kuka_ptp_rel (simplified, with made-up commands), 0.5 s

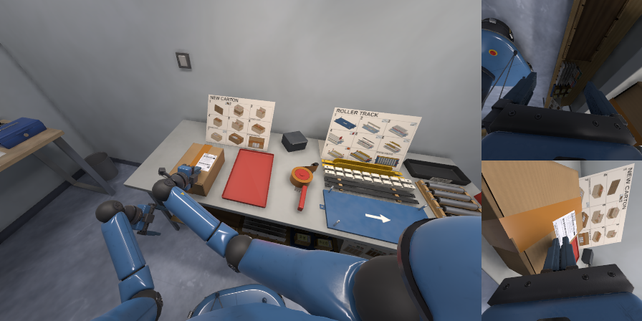R joints -47 35 76 -56 -87 154, 626 105 133, 78 -38 -50, 45 -23 86, 6. L joints 25 9 106 29 -113 -124, 476 293 -13, 17 -41 -90, 91 -29 30, 94. Torso joints 595. Base. Camera 109 -13 703, 69 -12 -72, -17 -99 0

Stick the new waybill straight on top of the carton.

R: PTP_REL {A1 13.52, A2 8.19, A3 2.09, A4 36.43, A5 -10.72, A6 -9.79}
R: GRIP(8.2)
L: PTP_REL {A1 0.08, A2 -0.04, A3 0.09, A4 0.05, A5 -0.05, A6 -0.04}
